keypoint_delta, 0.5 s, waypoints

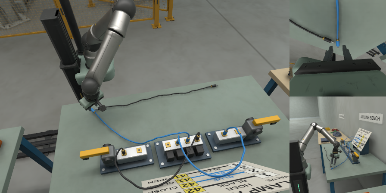R -304 757 575, -25 94 23, -66 0 -75, 31. Base. Camera 821, -3 76 64, 100 3 0

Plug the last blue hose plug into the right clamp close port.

R479540503505501498502501502 B500500500
